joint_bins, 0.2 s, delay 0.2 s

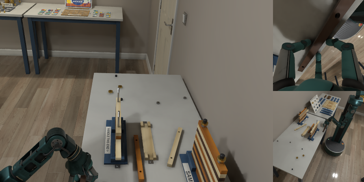R joints 71 3 125 -14 -91 -163, 168 -337 18, 0 0 -100, 6 100 0, 50, tips 0 -33 153, 29 16 152, -29 17 153. Torso joints 636. Base. Camera -559 -409 864, 85 -15 -50, -14 -99 6

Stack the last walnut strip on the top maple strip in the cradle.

128 128 128 128 128 128 48 128 135 128 122 124 128 135 124 128 128 128 128 128
